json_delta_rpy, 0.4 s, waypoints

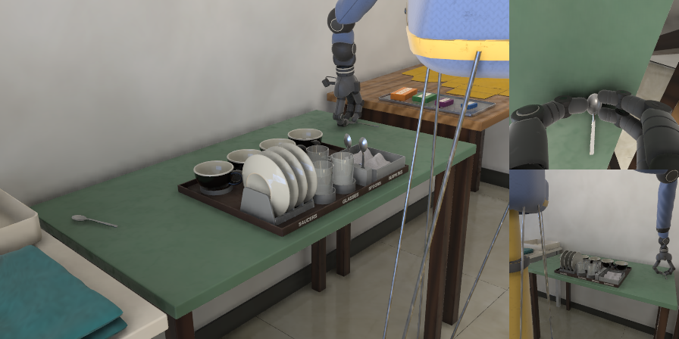R 391 -999 6, -5 -13 -99, -33 -93 14, 14, tips 0 -20 158, 15 14 160, -15 17 161. Base. Camera 144 954 618, 27 -89 -37, -96 -27 -5

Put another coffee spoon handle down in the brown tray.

{"arm": {"position": {"x": 0.0, "y": -0.2, "z": 5.3}, "rotation": {"roll": 0.2, "pitch": 0.2, "yaw": -0.5}, "grip": 0.00, "thumb": {"thumb_x": 0.0, "thumb_y": 2.9, "thumb_z": -1.0}, "index": {"index_x": 0.0, "index_y": -2.0, "index_z": -1.1}, "middle": {"middle_x": 0.0, "middle_y": -6.0, "middle_z": -2.1}}}
